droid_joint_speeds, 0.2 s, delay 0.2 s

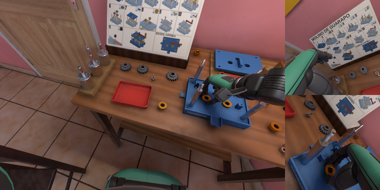R joints 109 77 -119 134 47 -47 55, 439 -199 866, 3 2 -100, 95 32 3, 24, tips 15 27 124, 24 65 126, 6 66 125, -10 42 56, -22 42 51. L joints 127 41 -82 99 84 -93 57, 519 115 1198, 0 0 -100, -100 0 0, 96, tips 15 12 123, 21 -106 124, 4 -106 125, -13 -107 122, -28 -104 102. Torso joints 226. Base. Head 6 46. Camera 141 9 1266, 58 8 -81, 11 -99 -2

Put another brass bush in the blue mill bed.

[0.00, 0.00, 0.00, 0.00, 0.00, 0.00, 0.00, 0.73, 0.000, -0.022, 0.005, 0.002, 0.023, 0.004, 0.000, 0.021, 0.005, 0.000, 0.000, 0.000, 0.000, 0.000, 0.000, 0.00, 0.00, 0.00, 0.00, 0.00, 0.00, 0.00, 0.00, 0.000, 0.000, 0.000, 0.000, 0.000, 0.000, 0.000, 0.000, 0.000, 0.000, 0.000, 0.000, 0.000, 0.000, 0.000, 0.000, 0.000, 0.000, 0.00, 0.00, 0.00]
